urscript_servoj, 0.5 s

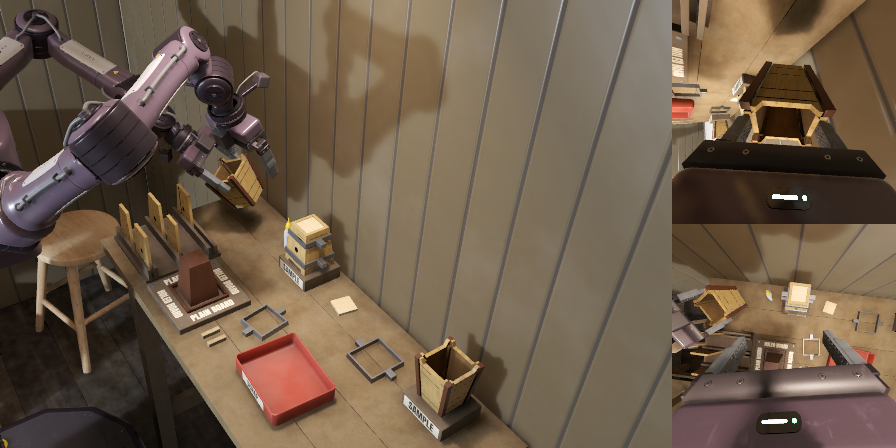R joints 147 42 -125 105 -70 25 -41, 534 -198 335, 37 8 -93, 21 -98 0, 110. L joints 105 40 -114 110 -24 -17 -88, 588 1 177, 59 -53 -60, 78 58 26, 80. Torso joints 723. Base. Camera -15 -1230 1037, 48 65 -59, 82 -57 4
servoj([2.5708, 0.7285, -2.1738, 1.8325, -1.2222, 0.4317, -0.7219]) # right
rq_move(0) # right
servoj([1.8308, 0.6958, -1.9969, 1.9127, -0.4188, -0.2986, -1.5298]) # left
rq_move(69) # left
set_torso([0.723])
set_base([0.000, 0.000, 0.0000])

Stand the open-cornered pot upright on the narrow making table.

servoj([2.5708, 0.7299, -2.1734, 1.8352, -1.2215, 0.4306, -0.7204]) # right
servoj([1.8065, 0.3410, -1.8943, 1.5594, -0.9395, -0.0912, -0.9220]) # left
rq_move(98) # left
set_base([0.000, 0.000, -0.0002])
